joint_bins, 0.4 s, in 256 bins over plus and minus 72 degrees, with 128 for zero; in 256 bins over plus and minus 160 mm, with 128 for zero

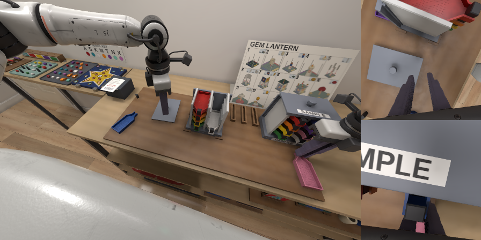R joints 105 64 -114 103 -87 77 33, 457 -353 840, 4 0 -100, 8 -100 0, 13. L joints 110 42 -108 104 -76 83 -1, 452 190 910, 0 0 -100, -86 -51 0, 30. Torso joints 300. Base. Camera 142 24 1263, 60 19 -78, 31 -95 0

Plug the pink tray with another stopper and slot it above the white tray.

133 126 134 140 133 136 97 0 128 128 128 128 128 128 128 59 129 128 128 128
